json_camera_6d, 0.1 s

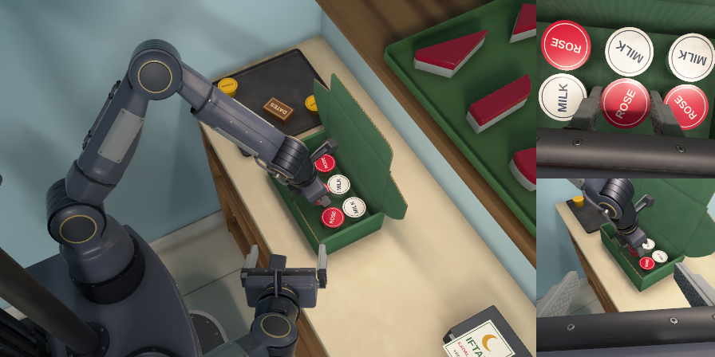R 35 132 984, 14 -47 87, 98 -3 -17, 110. L 121 32 1323, 37 34 87, 45 75 -48, 52. Base. Camera 1194, -6 -52 -85
{"right": {"position": [0.035, 0.132, 0.984], "rotation": [-0.107, -0.881, -0.461, 0.985, -0.031, -0.170], "gripper": 0.110}, "left": {"position": [0.121, 0.032, 1.323], "rotation": [0.815, -0.566, -0.124, 0.448, 0.751, -0.485], "gripper": 0.052}, "base": [0.000, 0.000, 0.000]}

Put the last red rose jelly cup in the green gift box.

{"right": {"position": [0.035, 0.132, 0.984], "rotation": [-0.107, -0.881, -0.462, 0.985, -0.031, -0.170], "gripper": 0.110}, "left": {"position": [0.122, 0.038, 1.334], "rotation": [0.812, -0.569, -0.131, 0.448, 0.751, -0.485], "gripper": 0.067}, "base": [0.000, 0.000, 0.000]}
